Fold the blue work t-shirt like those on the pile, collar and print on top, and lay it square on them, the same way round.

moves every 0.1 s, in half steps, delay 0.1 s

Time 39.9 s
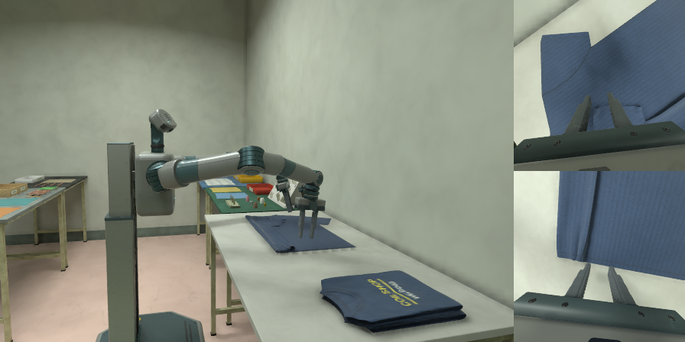C506 R556614629491600497596510526042e495524585 L550611750528596493477500403039e457540794

R510482503505500484500 L502486504495510480500
R508484502505500486500 L500492502495508484500
L498494502497506490500
R500494500502500494500 L498496502498504494500
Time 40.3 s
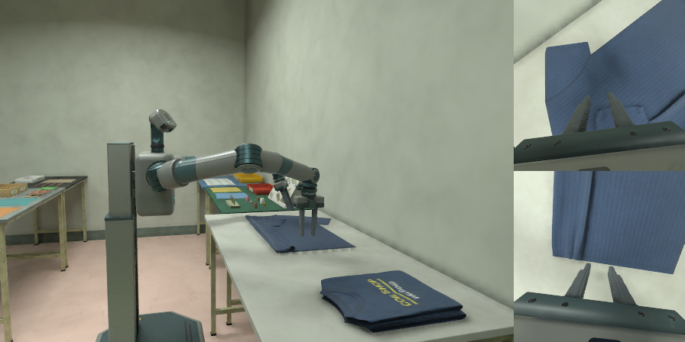C506 R558611629499600500597501526042e492522580 L551609750537592489472500404042e452541801

hold
hold
hold
hold
hold
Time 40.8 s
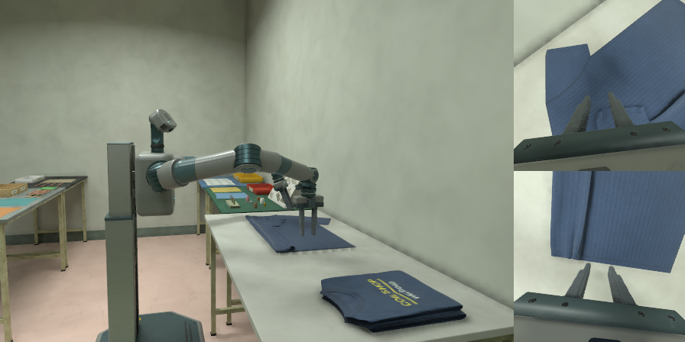C506 R558611629501600500597499526042e491522578 L551609750539591488471500404042e451542803

L498500502
L500500502
hold
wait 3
B502500500
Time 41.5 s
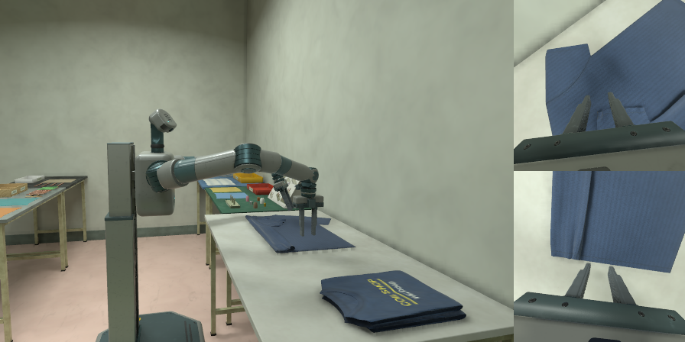C506 R558611629501600500597499526042e491522578 L551609751539591488471500404042e451542802

B509500500
B519501500
B530501500
B538502500
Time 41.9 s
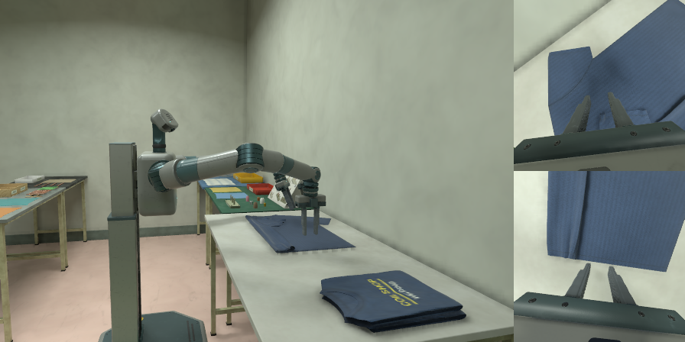C506 R563610630501600500597498526042e495522580 L555608752539591488471500404042e455542803

B545502500
B548502500
B550502500
R496496500 B548502500
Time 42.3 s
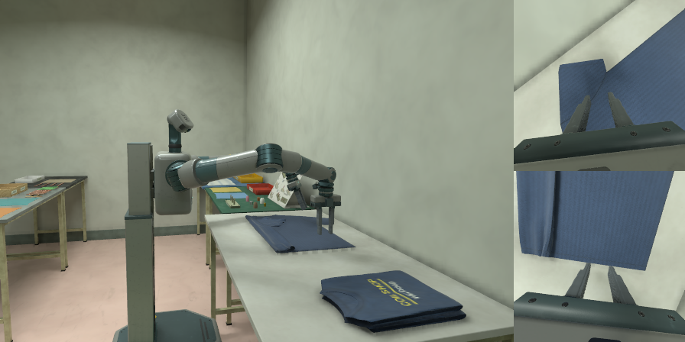C506 R584611637501600500597499526042e517522587 L577609758539591488471500404042e477542810

B545502500
B540502500
B533501500
B523501500
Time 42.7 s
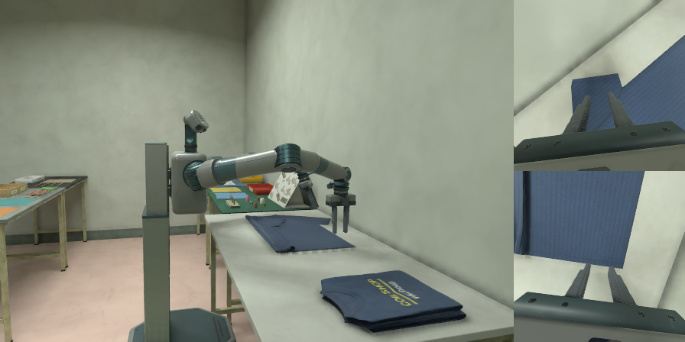C506 R599611642501600500597499526042e530522591 L591609763539591488471500404042e490542815

B512500500
hold
hold
hold
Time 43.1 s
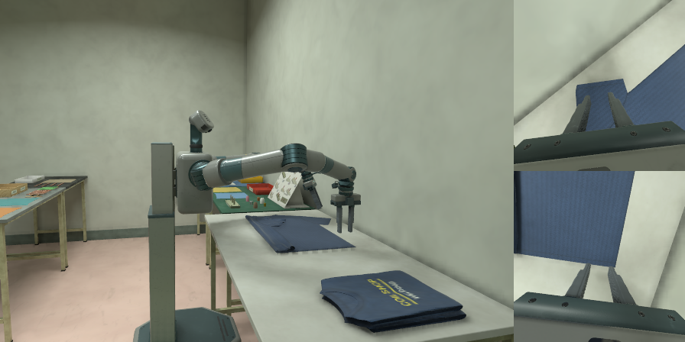C506 R602611643501600500597499526042e535521592 L595608764539591488471500404042e496542817

hold
hold
hold
hold
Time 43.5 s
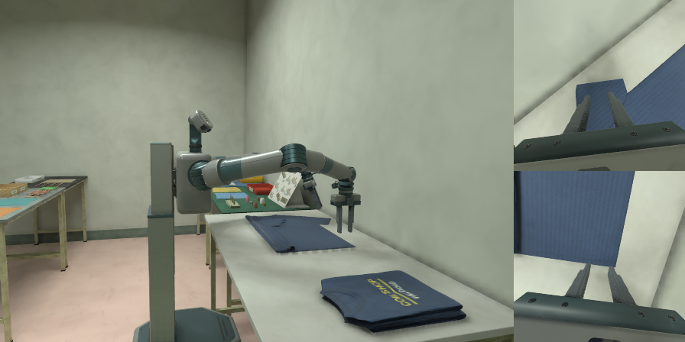C506 R603611643501600500597499526042e536522592 L596609764539591488471500404042e496542816

hold
hold
hold
R502502502 L506504502
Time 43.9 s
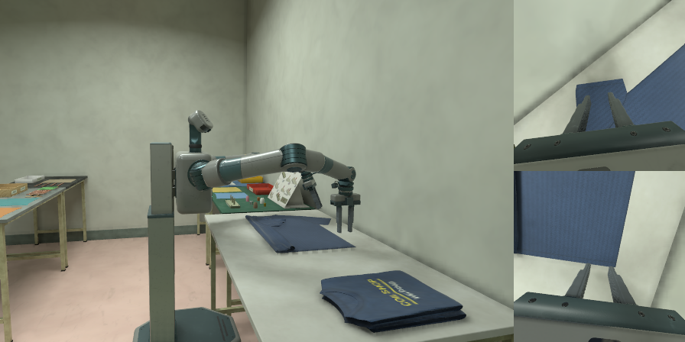C506 R603611643501600500597499526042e536522592 L595609764539591488471500404042e496542816

R506506504 L514508505
R508512504 L524512505
R512516505 L530516508
R512518505 L532520508
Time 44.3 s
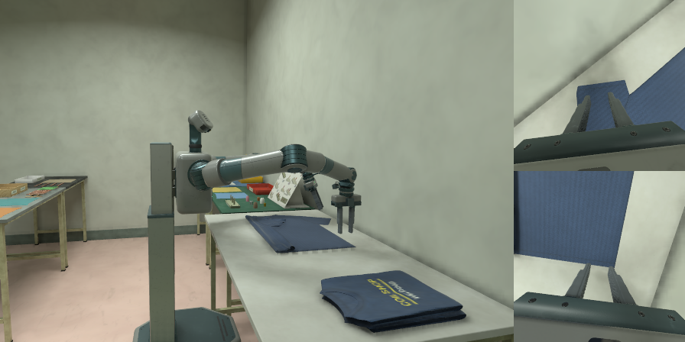C506 R604613643501600500597499526042e537523594 L599611765539591488470500404042e498544814

R514520507500500502500 L534522508
R512520507 L534524510500502498500
R512524507 L534526508
R510526505 L532528510
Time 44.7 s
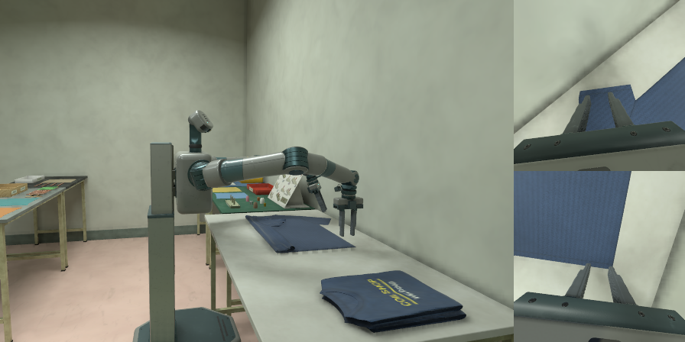C506 R606616644500600500597500526042e539526597 L604615766539591487470500405042e500547810

R510526505 L528530508
R508528502 L526532505
R508530502 L524534505
R506528502 L518534505
